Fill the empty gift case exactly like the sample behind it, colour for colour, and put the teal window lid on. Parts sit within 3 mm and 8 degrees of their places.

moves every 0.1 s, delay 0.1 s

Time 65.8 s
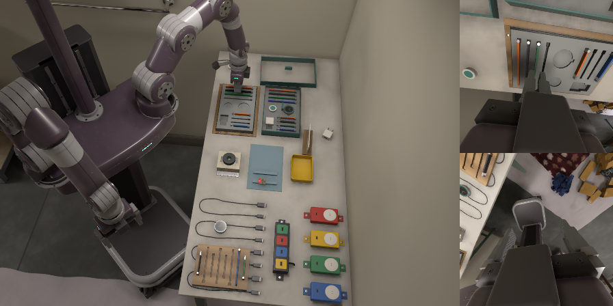C557 R426779357499600500424500435094e396666380 L512820526500600500480500402010e494697506

L490500441500514501500
L489500439500514501500
L489500438500514500500
L489500438500515500500
L488500438500515501500
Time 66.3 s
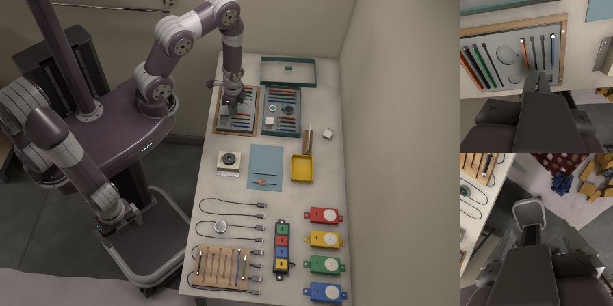C557 R426779357499600500424500435094e396666380 L506820494501600500455500411010e500693488

L489500438500514501500
L490500438500514500500
L490500438499515500500
L489501438499515500500
L489501438499514500500
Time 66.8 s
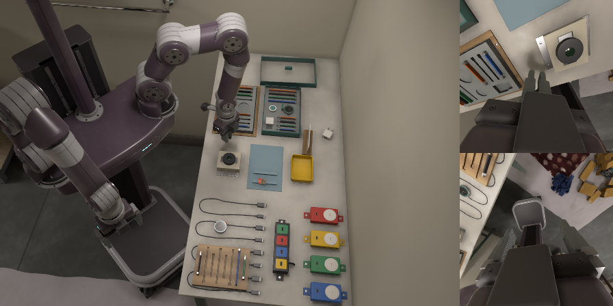C557 R426779357499600500424500435094e396666380 L500820462500600501433501426010e505693458

L490501438499514500500
L490500437498515500500
L490500437498515500500
L491501438499514500500
L491501438499514500500
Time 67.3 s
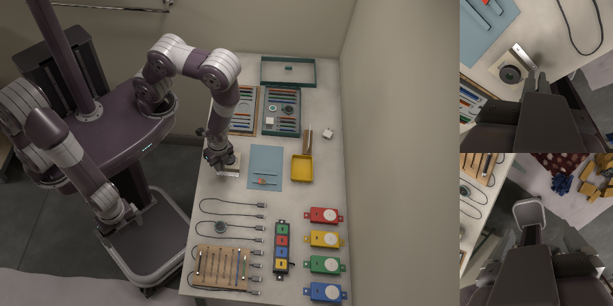C557 R426779357499600500424500435094e396666380 L493819429500600501415501447010e494693425

L491501437499515501500
L491501437499515501500
L492501437499514500500
L492501439500514499500
L491501438500515499500
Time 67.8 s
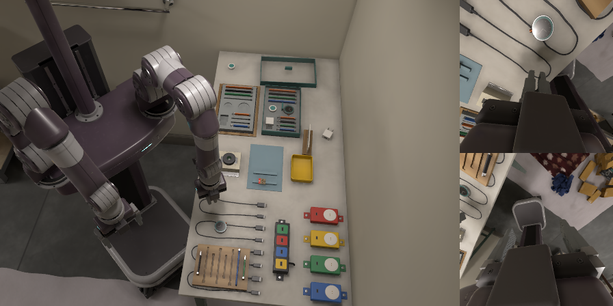C557 R426779357499600500424500435094e396666380 L488819397500600501404500471010e479695406

L489501436499515500500
L489501435499514501500
L489501436499514501500
L490502438499515501500
L491502445499513501500
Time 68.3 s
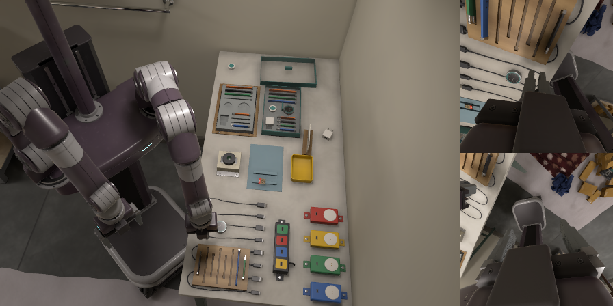C557 R426779357499600500424500435094e396666380 L482819364500600501400500498010e469702393

L493501455499511500500
L495501468499508500500
L498501482499504500500
L500504492
L500508496
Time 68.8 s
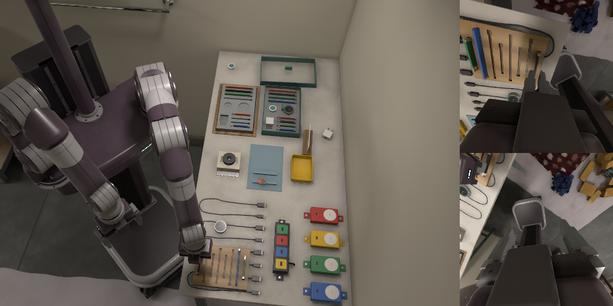C557 R426779357499600500424500435094e396666380 L479820351500600500401500510010e466708389

L500510497
L500510498
L500508498
hold
hold
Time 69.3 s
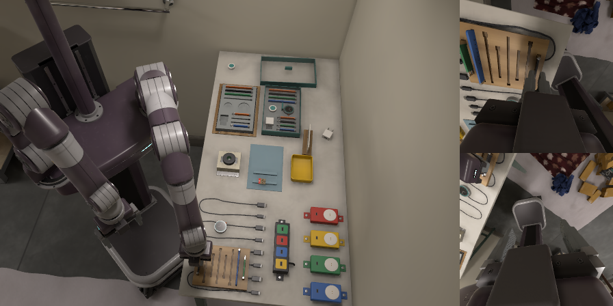C557 R426779357499600501424500435094e396666380 L479824350500600500400500510010e467711388

hold
hold
hold
L500502498
L500503498
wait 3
L500502499
L501504499
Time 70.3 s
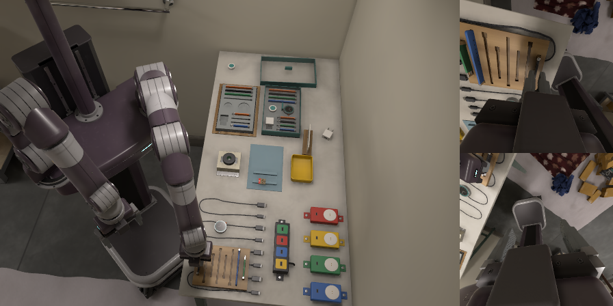C557 R426779357499600501424500435094e396666380 L479824350500600500400500510010e467712388

L501508499
L500510498
L500508498
L500506498
hold
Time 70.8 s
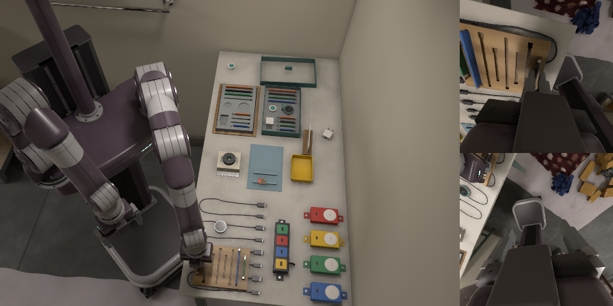C557 R426779357499600501424500435094e396666380 L479827350500600500400500510010e467715387

L500502499500501500490
hold
hold
hold
L500500498
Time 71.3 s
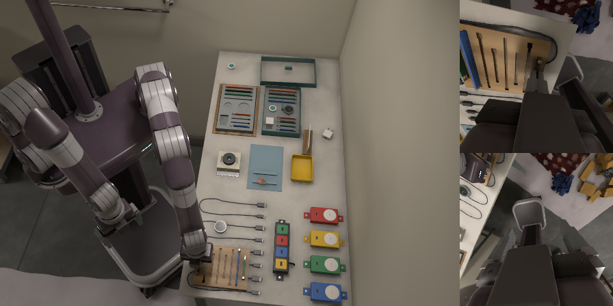C557 R426779357499600501424500435094e396666380 L479828351500600500401500511003e467715387

L500496498
L500490499
L500480499
L501473500501499500500
L502478508501496500500
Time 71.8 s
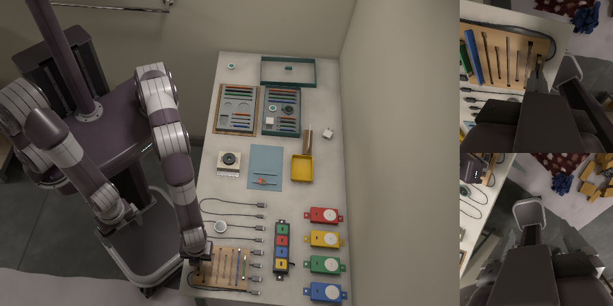C557 R426779357499600501424500435094e396666380 L479821351500600499401500511003e467708389

L505487518501493500500
L508495532500489500500
L511499545500485500500
L513501554501483500500
L514501557501483500500
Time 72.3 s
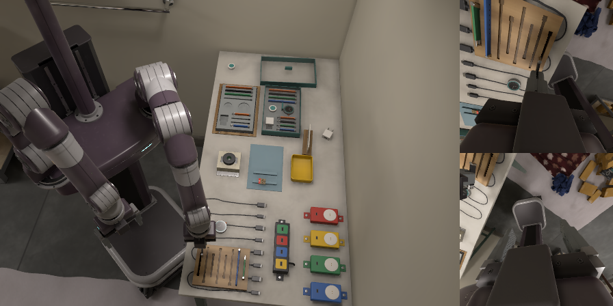C557 R426779357499600501424500435094e396666380 L484816368500600499400500491003e472697398

L514501558501482500500
L514501559501482500500
L514501559501482500500
L514501558501482500500
Re499498504 L514501559502482500500e522495539
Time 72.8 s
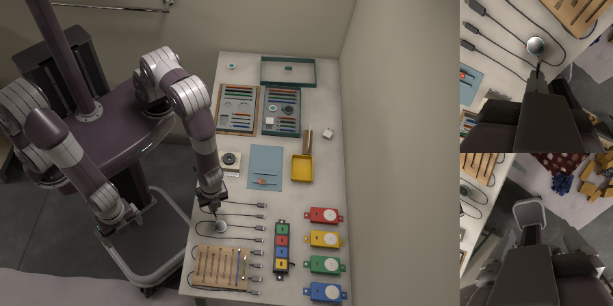C557 R426779357499600501424500435094e396666380 L492816400500600499409499459003e483691412

L514501559502483500500
L513501559501483500500
L514500558501482500500
L515500558501482500500
L514500558501482500500
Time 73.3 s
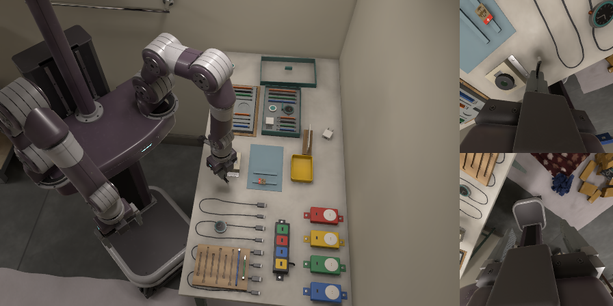C557 R426779357499600501424500435094e396666380 L499816432499600499427499432003e496690436

L514501558501482499500
L514501558501482499500
L515500558502482500500
L515500558502482500500
L516500558501482500500
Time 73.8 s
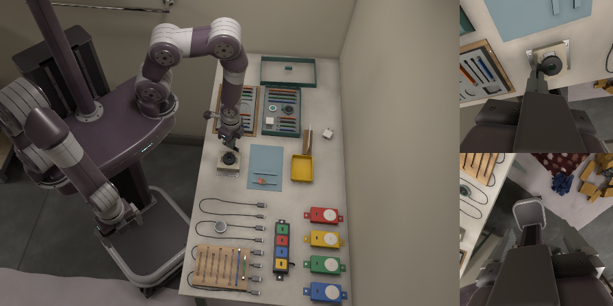C557 R426779357499600501424500435094e396666380 L507816464500600499453499412003e500690465

L515500558501483500500
L515500557501483500500
L513501553501483500500
L510503541501486500500
L507507527501491500500
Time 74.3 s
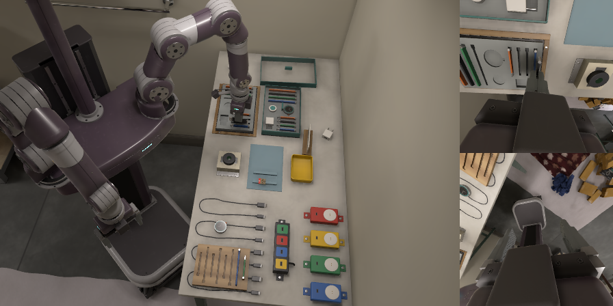C557 R426779357499600501424500435094e396666380 L514817494500600499483499401003e498692486

L505514514501495500500
L503519505
L501516500
L500510499501500499500
hold
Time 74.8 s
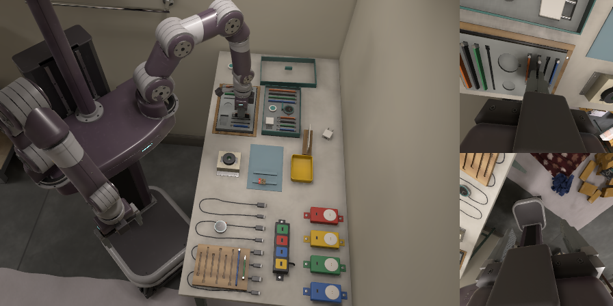C557 R426779357499600501424500435094e396666380 L516824500500600499489499401003e501699490

L500501498
hold
hold
hold
hold
L500499499
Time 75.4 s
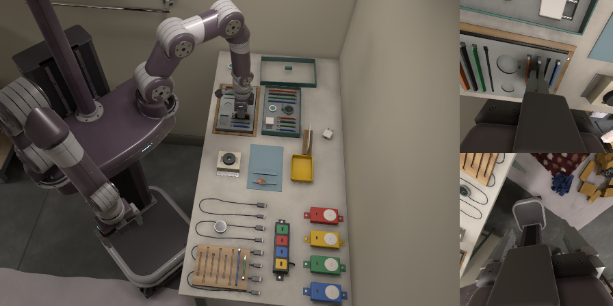C557 R426779357499600501424500435094e396666380 L516825500500600500489500401003e501700490

hold
L500499499
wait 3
L500501498
L499501498
L499502498
